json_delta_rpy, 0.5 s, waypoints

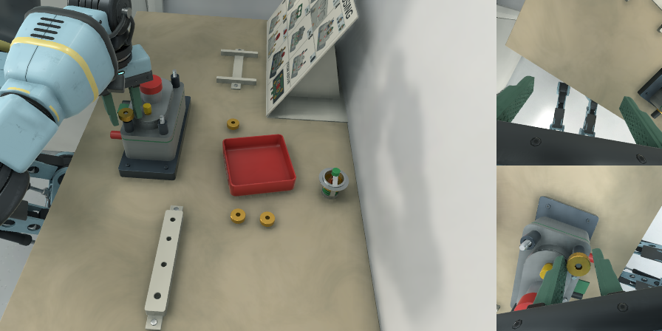R 346 -318 129, 1 0 -100, -98 -18 -1, 34. L 471 82 234, 0 0 -100, 0 -100 0, 110. Base. Camera 338 -941 661, 26 61 -75, 94 -33 5

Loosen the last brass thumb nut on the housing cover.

{"right": {"position": {"x": -0.2, "y": -0.3, "z": 0.1}, "rotation": {"roll": -0.4, "pitch": 0.1, "yaw": 67.3}, "grip": 0.00}, "left": {"position": {"x": 0.0, "y": -0.1, "z": 0.0}}, "base": {"forward": 0.0, "left": -0.1, "turn_left": 0.0}}
